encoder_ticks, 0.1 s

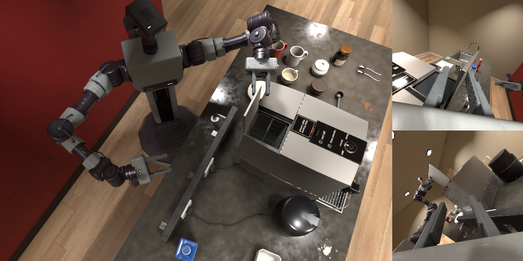R joints 100 47 -114 91 33 40 -39, 587 -57 284, 8 99 14, 81 1 -58, 50. L joints 145 77 -83 117 -63 2 -60, 504 324 485, 93 -35 -13, -36 -93 -6, 36. Torso joints 670. Camera 905 -29 1268, -39 11 -91, 29 96 -1
3185,2583,752,3078,2424,2503,1608,50,3702,2919,1101,3375,1335,2076,1369,36,670

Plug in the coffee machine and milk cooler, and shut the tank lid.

3185,2583,752,3078,2424,2503,1608,50,3682,2888,1094,3276,1306,2108,1465,36,670
